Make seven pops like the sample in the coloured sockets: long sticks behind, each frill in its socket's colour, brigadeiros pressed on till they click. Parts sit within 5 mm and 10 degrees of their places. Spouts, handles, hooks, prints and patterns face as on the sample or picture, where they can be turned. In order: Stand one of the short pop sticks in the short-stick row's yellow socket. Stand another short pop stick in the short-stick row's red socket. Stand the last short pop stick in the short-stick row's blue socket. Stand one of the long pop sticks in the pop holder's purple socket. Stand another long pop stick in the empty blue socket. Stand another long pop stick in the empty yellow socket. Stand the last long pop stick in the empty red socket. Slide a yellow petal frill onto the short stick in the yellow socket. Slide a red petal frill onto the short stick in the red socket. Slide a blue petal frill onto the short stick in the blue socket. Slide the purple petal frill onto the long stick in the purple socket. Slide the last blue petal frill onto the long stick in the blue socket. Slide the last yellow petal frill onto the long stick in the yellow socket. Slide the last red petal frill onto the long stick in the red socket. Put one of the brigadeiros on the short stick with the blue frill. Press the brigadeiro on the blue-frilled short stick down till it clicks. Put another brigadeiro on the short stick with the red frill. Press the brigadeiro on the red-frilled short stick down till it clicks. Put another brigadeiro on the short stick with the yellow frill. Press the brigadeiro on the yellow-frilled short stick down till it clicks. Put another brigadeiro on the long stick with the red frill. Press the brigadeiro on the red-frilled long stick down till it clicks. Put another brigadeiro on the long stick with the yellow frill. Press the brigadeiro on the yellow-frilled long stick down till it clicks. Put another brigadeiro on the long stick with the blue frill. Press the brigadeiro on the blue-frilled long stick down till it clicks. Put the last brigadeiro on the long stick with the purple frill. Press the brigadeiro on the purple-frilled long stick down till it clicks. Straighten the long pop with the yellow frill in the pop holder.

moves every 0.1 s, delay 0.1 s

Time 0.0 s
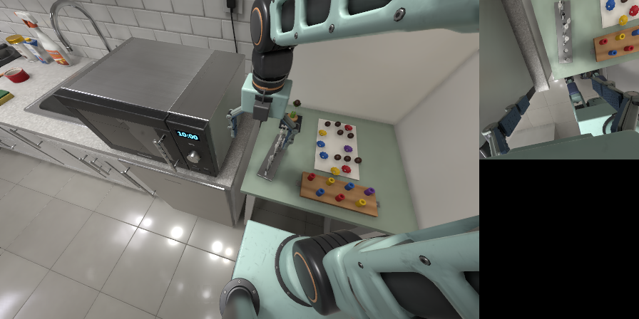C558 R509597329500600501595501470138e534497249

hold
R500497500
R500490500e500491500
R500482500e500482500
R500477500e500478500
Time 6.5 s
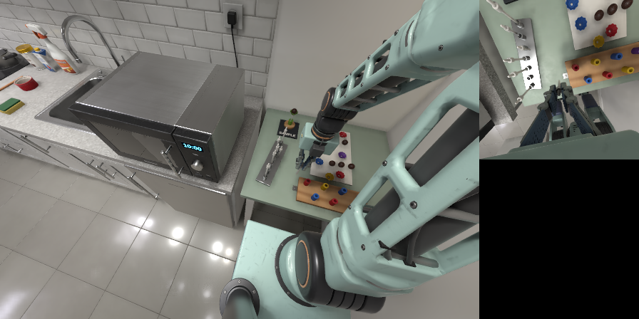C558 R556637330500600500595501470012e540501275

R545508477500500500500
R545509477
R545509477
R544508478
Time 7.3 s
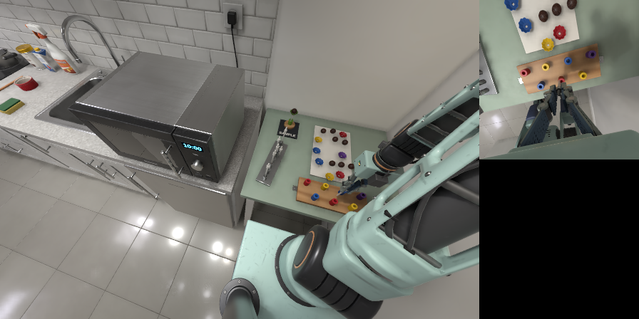C558 R596644309499600501595501470012e555504276

R530506485
R520504490
R511502495
hold
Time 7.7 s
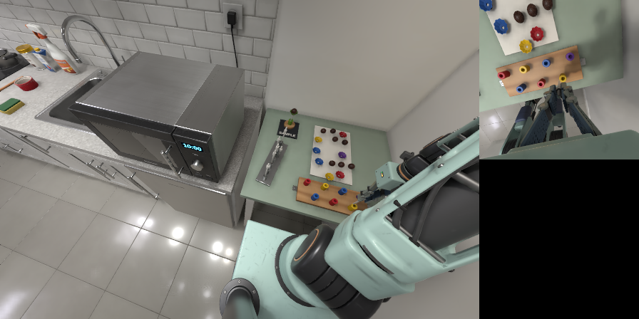C558 R609647302499600500595501470012e563506277

hold
hold
hold
R501501499
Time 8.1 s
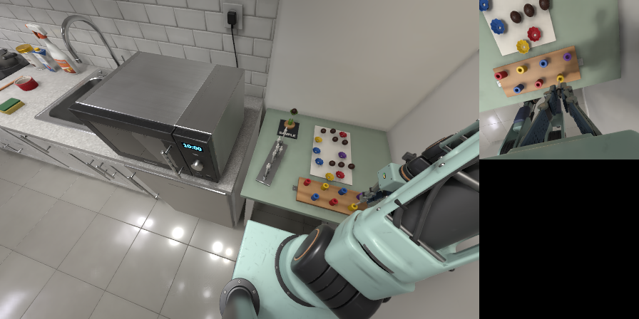C558 R610647302500600500595500470012e564506277

R502503499
R503504500
R502505500501500499500
R501508500
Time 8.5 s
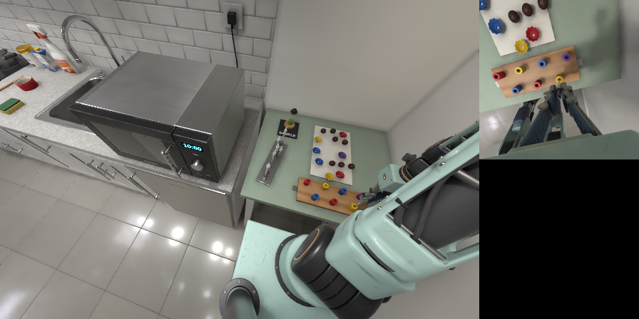C558 R611649301500600501595500470012e565507278

R500511499
R500514500
R500515500
R500513500
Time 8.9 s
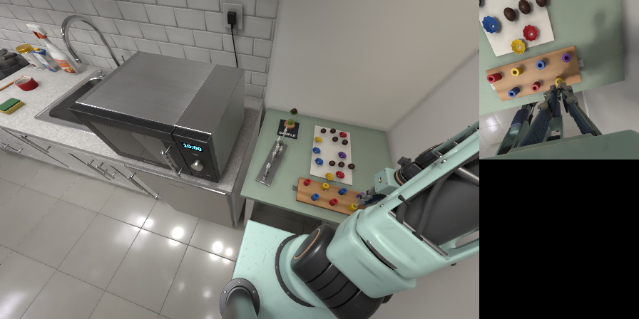C558 R611653301501600501595499470012e568509280

R500509500
R499505500
R499503500500500500514
hold
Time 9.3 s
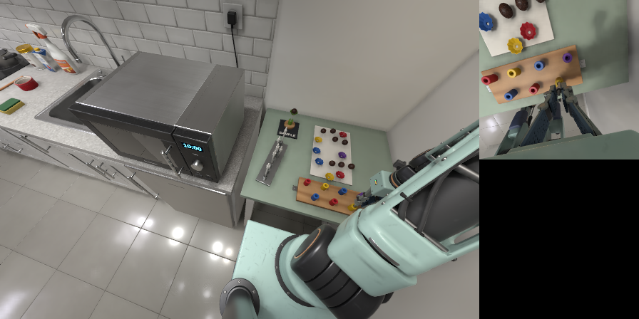C558 R611657301501600501595499470013e571511282

hold
hold
R501499500
R501493500
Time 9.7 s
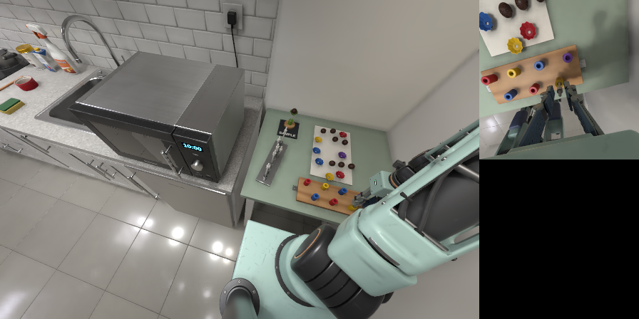C558 R611657301501600501595500470026e571511282

R500485500
R499472500
R498460501
R495452505
